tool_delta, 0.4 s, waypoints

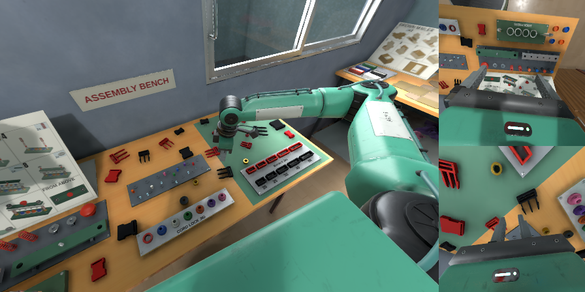R 15 507 420, -10 100 0, -6 -1 -100, 28. L -503 281 54, 1 100 -1, -91 0 -42, 110. Base. Camera 568, 0 74 68, 100 0 0

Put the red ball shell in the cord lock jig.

R583369492498509466500 L500500500500500500500 B500500500
